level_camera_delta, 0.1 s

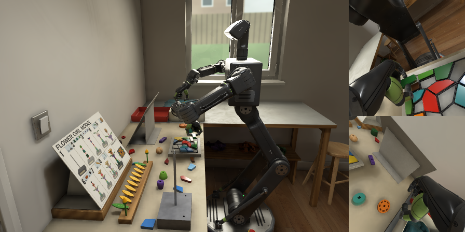R 42 472 1779, -1 100 0, -98 -1 -22, 21, tips 16 21 107, 17 72 108, 6 43 74, -10 40 66, -22 39 60. L 111 617 1457, 0 100 -1, -99 -1 -14, 9, tips 18 -30 107, 18 -63 108, 7 -45 63, -10 -42 56, -22 -41 51. Base. Camera 1438, -1 31 95, 100 2 0

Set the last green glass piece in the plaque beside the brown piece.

R500500499500500500501t500500500i500500500m500500499r500500500l501500499 L509509504500506499491t500495498i501507497m500500500r500500500l500500500 B500500500
